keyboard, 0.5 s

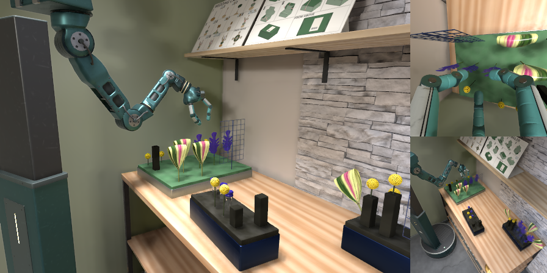R -14 199 1302, 36 93 5, -93 36 -4, 44, tips 0 -30 152, 26 15 152, -26 15 152. Base. Camera 489, 0 21 98, 100 -1 0

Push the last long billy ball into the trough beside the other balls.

> d14 f42 w110 k1 q9 l2 x1
